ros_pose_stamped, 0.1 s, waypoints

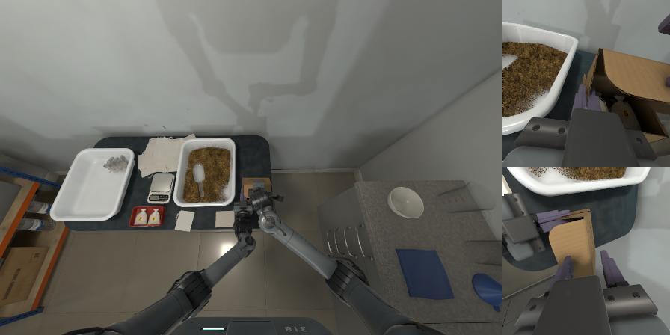R 462 -32 201, 50 1 -87, 87 2 50, 53. L 473 42 97, 97 2 -26, 3 -100 2, 5. Base. Head 0 66. Camera 220 0 993, 41 0 -91, 0 -100 0
right_pose: {position: {x: 0.4623, y: -0.0323, z: 0.2008}, orientation: {x: 0.675, y: 0.692, z: 0.184, w: 0.179}}
right_gripper: {position: 0.0533}
left_pose: {position: {x: 0.4734, y: 0.0418, z: 0.0966}, orientation: {x: -0.793, y: -0.016, z: -0.610, w: 0.002}}
left_gripper: {position: 0.0053}
base: {forward: 0.0000, left: 0.0000, turn_left: 0.000}
head: {pan: -0.001, tilt: 1.151}

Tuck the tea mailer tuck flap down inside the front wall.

right_pose: {position: {x: 0.4623, y: -0.0323, z: 0.1808}, orientation: {x: 0.678, y: 0.694, z: 0.174, w: 0.169}}
right_gripper: {position: 0.0538}
left_pose: {position: {x: 0.4742, y: 0.0417, z: 0.0975}, orientation: {x: -0.797, y: -0.020, z: -0.604, w: 0.003}}
left_gripper: {position: 0.0000}
base: {forward: 0.0004, left: 0.0004, turn_left: 0.000}
head: {pan: 0.002, tilt: 1.151}
